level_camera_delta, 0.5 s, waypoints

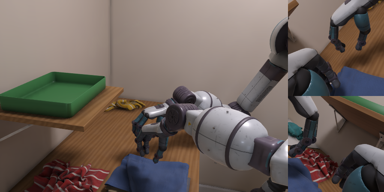R 20 531 979, -38 91 -15, -86 -41 -30, 35, tips 21 30 153, 30 85 154, 6 86 154. L 45 523 818, -11 99 4, 68 11 -72, 35, tips 21 -30 154, 30 -86 155, 6 -86 155. Base. Camera 669, 1 33 94, 100 -4 0

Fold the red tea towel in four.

R502510498504523489500t500500500 L446516471518478512499t500499500i500501500m500501500
